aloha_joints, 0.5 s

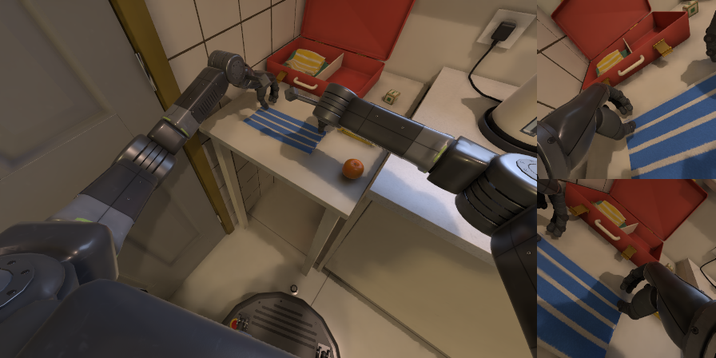R joints 82 6 -86 71 33 -70 81, 646 46 864, 18 8 -98, 98 -11 17, 20, tips 15 29 124, 23 64 125, 6 65 125, -10 40 66, -21 39 60. L joints 62 28 -36 63 52 -58 -2, 706 239 864, 15 -12 -98, -94 28 -18, 20, tips 15 -29 124, 23 -64 125, 6 -64 125, -10 -40 66, -22 -39 59. Torso joints 244. Base. Head 19 50. Camera 108 26 1321, 54 20 -82, 32 -95 -3
[1.084, 0.488, -0.630, 1.098, 0.901, -1.005, -0.027, 0.21, 0.015, -0.029, 0.124, 0.023, -0.064, 0.125, 0.006, -0.064, 0.125, -0.010, -0.040, 0.066, -0.022, -0.039, 0.059, 1.436, 0.107, -1.501, 1.231, 0.568, -1.223, 1.419, 0.21, 0.015, 0.029, 0.124, 0.023, 0.064, 0.125, 0.006, 0.065, 0.125, -0.010, 0.040, 0.066, -0.021, 0.039, 0.060, 0.244, 0.000, 0.000, 0.000, 0.327, 0.878]

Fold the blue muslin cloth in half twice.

[1.093, 0.466, -0.619, 1.066, 0.895, -0.944, -0.048, 0.21, 0.015, -0.029, 0.124, 0.023, -0.064, 0.125, 0.006, -0.064, 0.125, -0.010, -0.041, 0.066, -0.021, -0.039, 0.059, 1.439, 0.112, -1.507, 1.216, 0.507, -1.187, 1.433, 0.21, 0.015, 0.029, 0.124, 0.023, 0.064, 0.125, 0.006, 0.064, 0.125, -0.010, 0.040, 0.066, -0.021, 0.040, 0.060, 0.244, 0.000, 0.000, 0.000, 0.327, 0.876]
